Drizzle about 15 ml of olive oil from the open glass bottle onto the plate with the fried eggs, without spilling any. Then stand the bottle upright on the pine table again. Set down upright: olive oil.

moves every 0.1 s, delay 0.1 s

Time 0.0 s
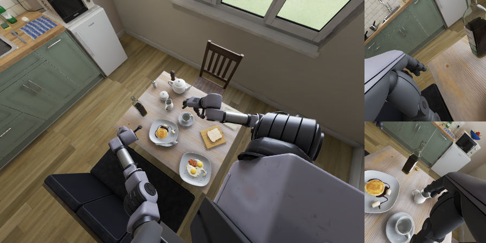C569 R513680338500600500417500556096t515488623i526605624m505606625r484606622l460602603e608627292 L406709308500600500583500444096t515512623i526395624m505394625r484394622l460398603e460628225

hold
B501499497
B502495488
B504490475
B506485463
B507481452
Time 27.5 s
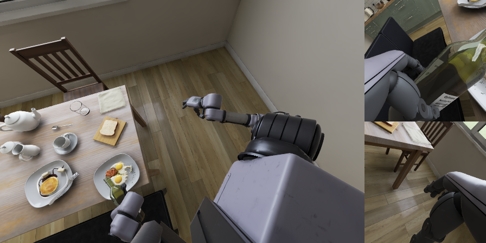C568 R515674343500600500416500555096t515488623i526605624m505606625r484606622l460602603e611621299 L429679209496600505576500565055t515489624i524419626m505419625r486419621l466424610e512645169

L493491500513499511500
L489491500513498511500
L484490500512497511500
L478488501512497512500
L474487502512496512500
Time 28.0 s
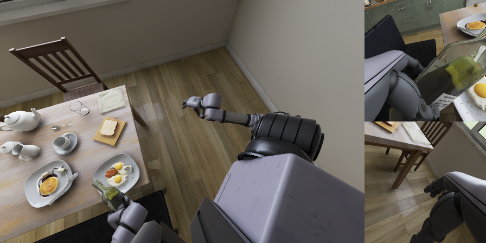C568 R515674343500600500416500555096t515488623i526605624m505606625r484606622l460602603e611621299 L424675210476593527573500568055t515489624i524419626m505419625r486419622l466424610e511643155

L471487502512495512500
L468486503511495511500
L465485503511494511500
L462485504511494512500
L460487505510493512500
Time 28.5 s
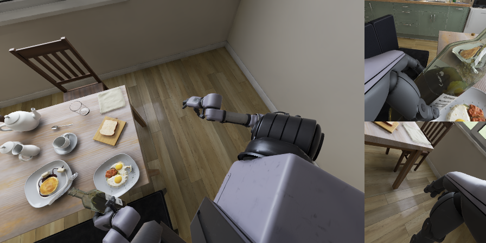C568 R515674343500600500416500555096t515488623i526605624m505606625r484606622l460602603e611621299 L409669212456580541568500573055t514489624i524419626m505419625r486419622l466424610e499642148

L458488505510493512500
L456489506509493512500
L454490506509493513500
L454493506508492513500
L455496506508492512500
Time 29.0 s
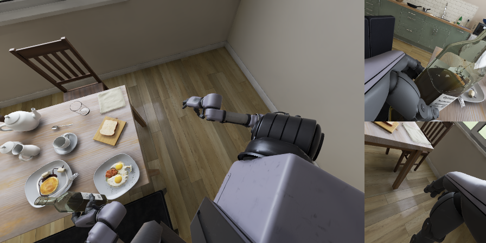C568 R515674343500600500416500555096t515488623i526605624m505606625r484606622l460602603e611621299 L383662215433557547558500582055t514489624i524419626m505418625r486418622l466424610e487644154

L458498506507493512500
L460500506507493512500t506465493i499518497r499505500
L465505506506494510500
L468509505505494509500
L473514503504495508500
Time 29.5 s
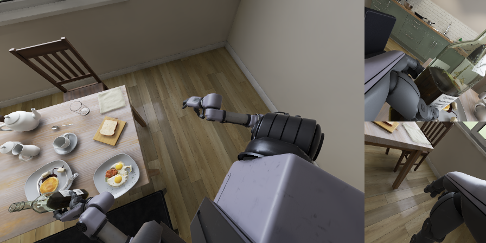C568 R515674343500600500416500555096t515488623i526605624m505606625r484606622l460602603e611621299 L361662218418535544547500588056t514489624i524419626m505418625r486418622l466424610e476644168

L479518503502496506500
L488520502501498503500
L493520502
L495519501500499500500t507465492i499518497r499505499
L497516500
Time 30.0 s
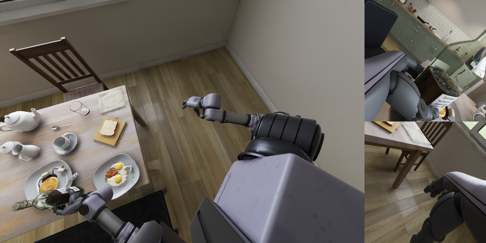C568 R515674343500600500416500555096t515488623i526605624m505606625r484606622l460602603e611621299 L351671220413526541543500590056t514489624i524419625m505418625r486418622l466424610e469643178

L498512500500499500500
L499510500
L499507500
L499504500
hold
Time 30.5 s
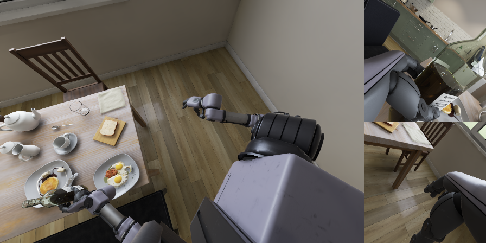C568 R515674343500600500416500555096t515488623i526605624m505606625r484606622l460602603e611621299 L350679220412526540542500591056t515489624i524419625m505419625r486419622l466424610e468643182

hold
hold
hold
L499499500
L499500500
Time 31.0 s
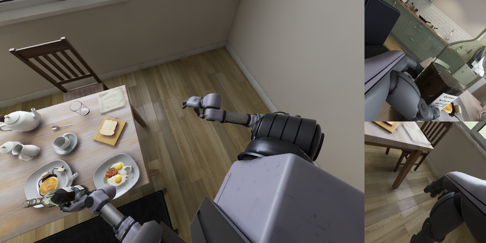C568 R515674343500600500416500555096t515488623i526605624m505606625r484606622l460602603e611621299 L350680220412526540542500591056t515489624i524419625m505419625r486419622l466424610e467643182

L499501500
L500503500
L500498500
hold
hold
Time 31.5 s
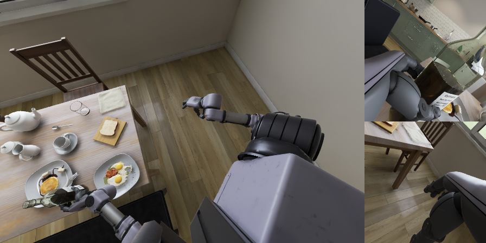C568 R515674343500600500416500555096t515488623i526605624m505606625r484606622l460602603e611621299 L350680220412526540542500591055t517489625i524419625m505419625r486419621l466424610e468643183

hold
hold
Lt503465492i499519497r499504500
hold
hold
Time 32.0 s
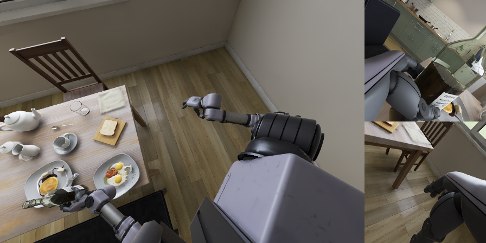C568 R515674343500600500416500555096t515488623i526605624m505606625r484606622l460602603e611621299 L350680220412526540542500591055t516489624i524419625m505419625r486419621l466424610e467643182

hold
hold
hold
hold
hold
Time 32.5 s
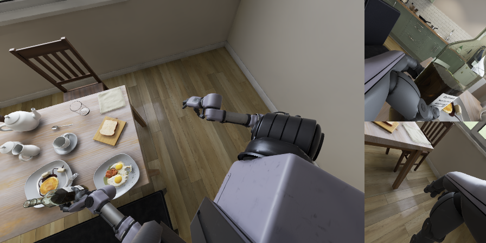C568 R515674343500600500416500555096t515488623i526605624m505606625r484606622l460602603e611621299 L350680220412526540542500591055t515489624i524419625m505419625r486418622l466424610e467643182

hold
hold
hold
hold
hold
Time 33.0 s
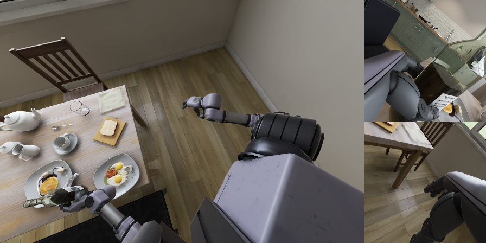C568 R515674343500600500416500555096t515488623i526605624m505606625r484606622l460602603e611621299 L350680220412526540542500591055t515489624i524419625m505418625r486418622l466424610e467643182

hold
hold
hold
Lt506465492i499519497r499505500
hold
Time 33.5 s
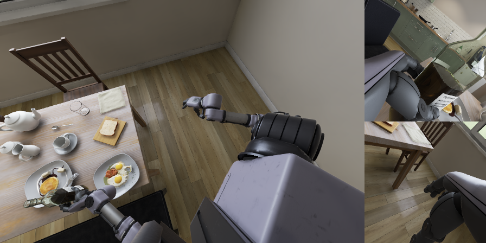C568 R515674343500600500416500555096t515488623i526605624m505606625r484606622l460602603e611621299 L350680220412526540542500591055t515489624i524419625m505418625r486418622l466424610e467643182

hold
hold
hold
hold
hold
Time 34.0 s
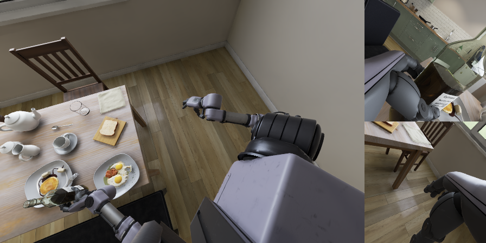C568 R515674343500600500416500555096t515488623i526605624m505606625r484606622l460602603e611621299 L350680220412526540542500591055t515489624i524419625m505419625r486419622l466424610e467643182

hold
hold
hold
hold
hold
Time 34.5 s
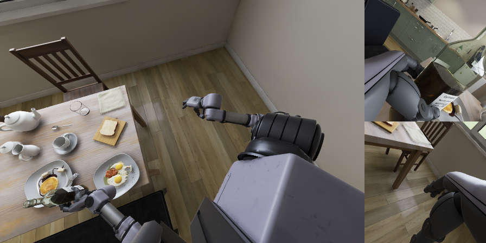C568 R515674343500600500416500555096t515488623i526605624m505606625r484606622l460602603e611621299 L350680220412526540542500591055t515489624i524419625m505419625r486419622l466424610e467643182

hold
hold
hold
hold
hold
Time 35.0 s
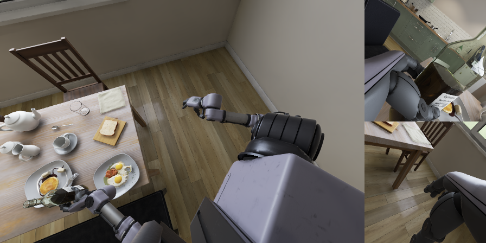C568 R515674343500600500416500555096t515488623i526605624m505606625r484606622l460602603e611621299 L350680220412526540542500591055t515489624i524419625m505419625r486419622l466424610e467643182

hold
hold
hold
hold
hold
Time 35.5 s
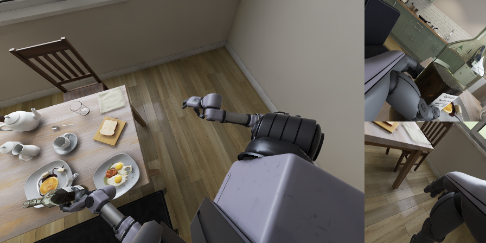C568 R515674343500600500416500555096t515488623i526605624m505606625r484606622l460602603e611621299 L350680220412526540542500591055t515489624i524419625m505419625r486419622l466424610e467643182

hold
hold
hold
hold
hold
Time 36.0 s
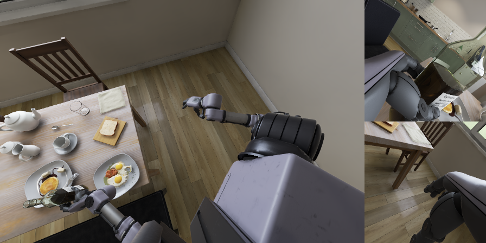C568 R515674343500600500416500555096t515488623i526605624m505606625r484606622l460602603e611621299 L350680220412526540542500591055t515489624i524419625m505419625r486419622l466424610e467643182

hold
hold
hold
hold
hold
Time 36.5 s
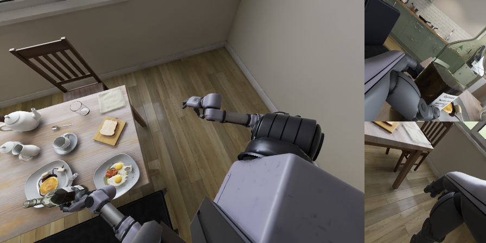C568 R515674343500600500416500555096t515488623i526605624m505606625r484606622l460602603e611621299 L350680220412526540542500591055t515489624i524419625m505419625r486419622l466424610e467643182

L499500500t503479497i500511499m500506499r499503500
Lt500496500i500502500m500501500r500501500
Lt500501500i500499500m500499500r500499500l500499500
hold
Lt501499500i500499500m500499500r500498500l500498500
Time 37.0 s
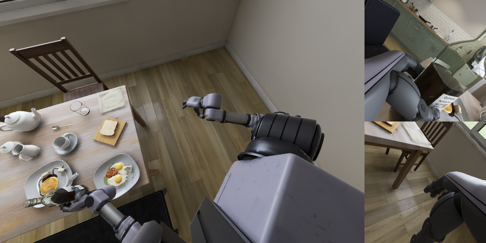C568 R515674343500600500416500555096t515488623i526605624m505606625r484606622l460602603e611621299 L350680220412526540542500591059t515492624i524418626m505418625r486418622l466424610e467643183

Lt501500500i500499500m500499500r500498500
Lt501503500i500496500m500496500r500496500l499496500
Lt501507500i501493500m500493500r499493500l498490500
Lt500508500i501490500m500490500r499491500l498490500
Lt500508500i501489500m500489500r499489500l498490498
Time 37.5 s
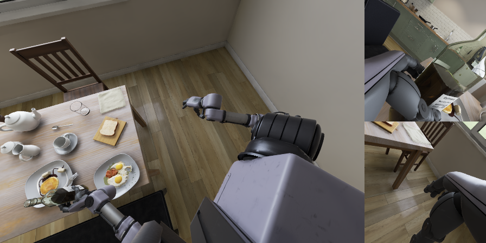C568 R515674343500600500416500555096t515488623i526605624m505606625r484606622l460602603e611621299 L350680220412526540542500591064t515494624i524415626m505415625r486415622l465421610e467643183

Lt500508500i501491500m500489500r499489500l498490496
Lt500508500i501491500m500489500r499489500
Lt500509499m500491500r499491499l498489495
Li501494499
Ll498492496
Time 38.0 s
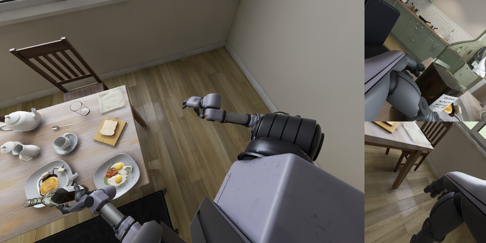C568 R515674343500600500416500555096t515488623i526605624m505606625r484606622l460602603e611621299 L350680220412526540542500591096t515509624i526398625m505396626r484396622l462406607e467643182

Lr500499500
hold
hold
hold
hold
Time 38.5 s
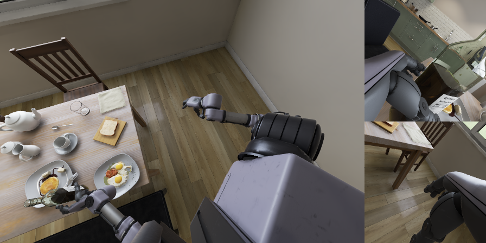C568 R515674343500600500416500555096t515488623i526605624m505606625r484606622l460602603e611621299 L350680220412526540542500591096t515512623i526396625m505394626r484394621l460398603e467643182

hold
hold
hold
hold
hold
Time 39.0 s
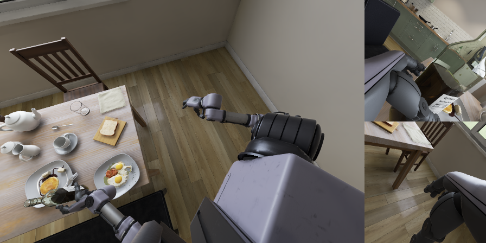C568 R515674343500600500416500555096t515488623i526605624m505606625r484606622l460602603e611621299 L350680220412526540542500591096t515512623i526396625m505394626r484394622l460398603e467643182

hold
L501499499
L504498498
L508496496
L514494494
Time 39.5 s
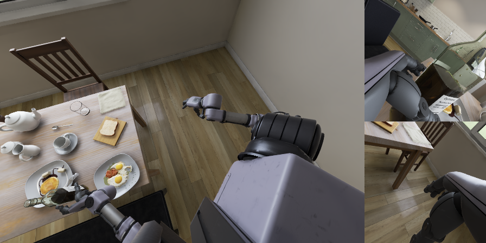C568 R515674343500600500416500555096t515488623i526605624m505606625r484606622l460602603e611621299 L351680219412526540542500591096t515512623i526396625m505394626r484394622l460398603e468643182

L520492491
L525489488
L528487486
L529487486
L528487487
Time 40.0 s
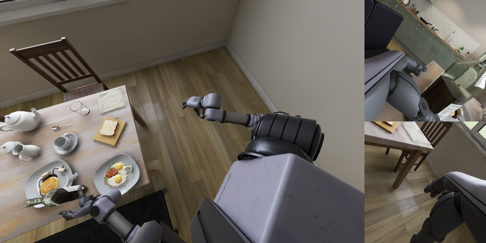C568 R515674343500600500416500555096t515488623i526605624m505606625r484606622l460602603e611621299 L362675214412526540542500591096t515512623i526396625m505394626r484394622l460398603e479646172

L523489489
L518491491
L513494494
L508497497
L503499499
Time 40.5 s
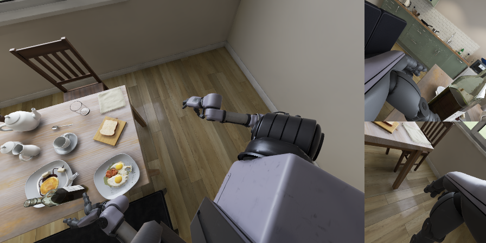C568 R515674343500600500416500555096t515488623i526605624m505606625r484606622l460602603e611621299 L373670209412526540542500591096t515512623i526396625m505394626r484394622l460398603e490646164

hold
hold
hold
hold
hold
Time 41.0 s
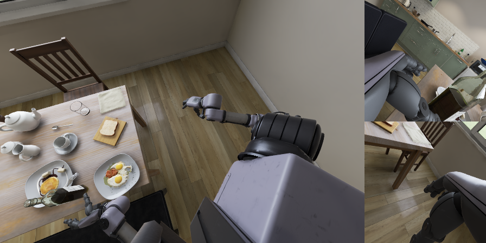C568 R515674343500600500416500555096t515488623i526605624m505606625r484606622l460602603e611621299 L374669209412526540542500591096t515512623i526396625m505394626r484394622l460398603e491646163

L501500500
hold
hold
hold
hold
